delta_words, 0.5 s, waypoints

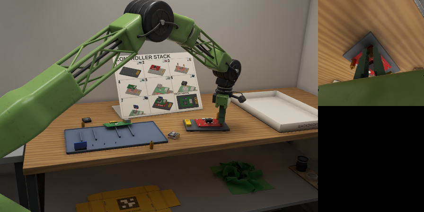R 279 554 1357, -1 100 0, -34 -1 -94, 12. Base. Camera 1402, 1 33 94, 100 -2 0

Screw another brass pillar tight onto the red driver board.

R down 2 near 1 tipnear 1 cw 47 close 6
